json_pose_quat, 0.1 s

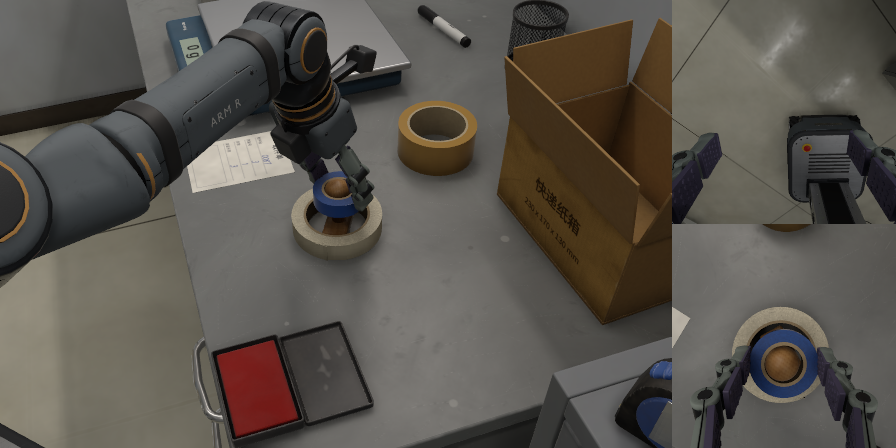R 498 -498 75, 29 -8 -96, -26 -97 0, 59. L 532 216 58, 0 0 -100, 0 -100 0, 106. Camera -66 -805 641, 62 35 -70, 46 -89 -3
{"right": {"position": [0.498, -0.498, 0.075], "rotation": [0.019, 0.980, -0.129, 0.149], "gripper": 0.059}, "left": {"position": [0.532, 0.216, 0.058], "rotation": [0.001, -1.000, 0.000, 0.001], "gripper": 0.106}}

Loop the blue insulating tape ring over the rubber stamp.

{"right": {"position": [0.497, -0.497, 0.050], "rotation": [0.020, 0.980, -0.129, 0.149], "gripper": 0.049}}
